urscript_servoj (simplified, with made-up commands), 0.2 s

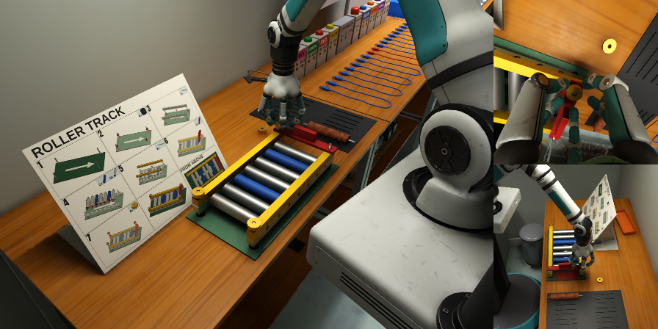R joints 17 39 99 0 42 94, 588 -160 99, 0 0 -100, -37 -93 0, 46, tips 0 -29 146, 28 -9 147, 17 23 147, -24 26 148, -27 -9 146. Torso joints 780. Base. Camera -41 501 662, 60 -50 -63, -65 -76 -1
servoj([0.2969, 0.6793, 1.7334, 0.0037, 0.7300, 1.6472])
rq_move(180)
set_thumb([0.000, -0.029, 0.146])
set_index([0.028, -0.009, 0.147])
set_middle([0.017, 0.023, 0.147])
set_ring([-0.024, 0.026, 0.148])
set_little([-0.027, -0.009, 0.146])
set_torso([0.780])
set_base([0.000, 0.000, 0.0000])

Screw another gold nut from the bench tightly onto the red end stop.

servoj([0.2939, 0.7034, 1.6501, 0.0014, 0.7908, 1.2856])
rq_move(184)
set_middle([0.018, 0.023, 0.147])
set_ring([-0.021, 0.023, 0.147])
set_little([-0.028, -0.008, 0.146])
set_base([0.000, 0.000, -0.0002])
